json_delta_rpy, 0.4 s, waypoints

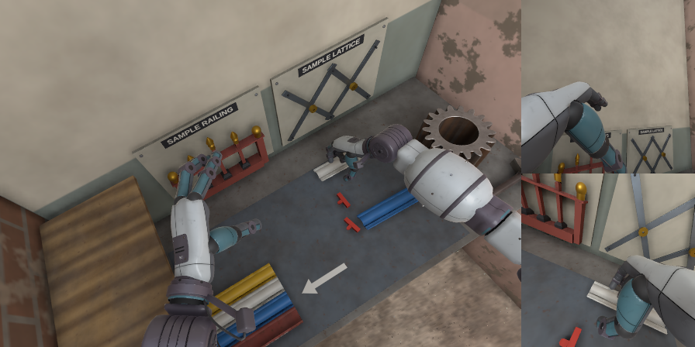R 835 -183 70, -7 23 -97, 97 23 -2, 43, tips 22 15 149, 21 101 150, 9 54 93. L 613 138 527, 62 -57 -54, -75 -23 -62, 119, tips 21 14 152, 30 -130 154, 6 -130 154. Camera 333 84 1017, 52 -1 -85, -28 -95 -16

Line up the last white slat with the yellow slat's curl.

{"right": {"position": {"x": 50.8, "y": -52.3, "z": -26.6}, "rotation": {"roll": -5.0, "pitch": -3.3, "yaw": -1.6}, "thumb": {"thumb_x": 0.1, "thumb_y": 0.6, "thumb_z": 0.0}, "index": {"index_x": 0.0, "index_y": -0.2, "index_z": 0.0}, "middle": {"middle_x": 0.0, "middle_y": 0.0, "middle_z": 0.1}}, "left": {"position": {"x": 0.2, "y": -0.2, "z": -0.8}, "rotation": {"roll": 0.0, "pitch": 0.3, "yaw": -0.2}, "thumb": {"thumb_x": -0.2, "thumb_y": -0.1, "thumb_z": 0.0}, "index": {"index_x": 0.0, "index_y": 0.2, "index_z": 0.1}, "middle": {"middle_x": 0.0, "middle_y": 0.2, "middle_z": 0.0}}}
